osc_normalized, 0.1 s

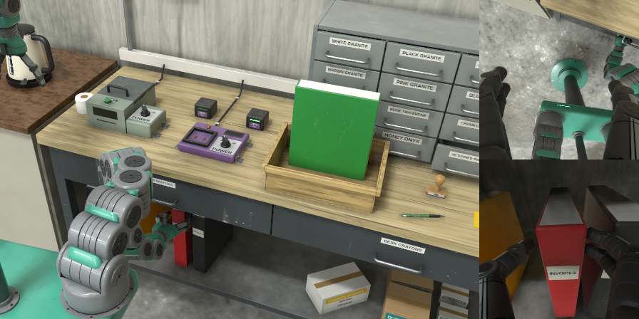R 679 -184 270, 98 -7 -17, -8 -100 0, 65, tips 0 -41 145, 12 41 146, -12 41 146. L 493 233 879, 0 1 -100, 13 -99 -1, 126, tips 0 75 145, 12 -74 147, -12 -74 147. Camera -753 -781 1648, 79 20 -58, 26 -97 2

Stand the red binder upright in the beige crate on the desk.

[0.016, 0.002, -0.001, 0.000, 0.000, 0.000, 0.10, 0.000, 0.007, 0.000, 0.000, 0.006, 0.000, 0.000, -0.006, 0.000, 0.000, 0.000, 0.000, 0.000, 0.000, 0.000, -1.00, 0.000, 0.000, 0.000, 0.000, 0.000, 0.000, 0.000, 0.000, 0.000]
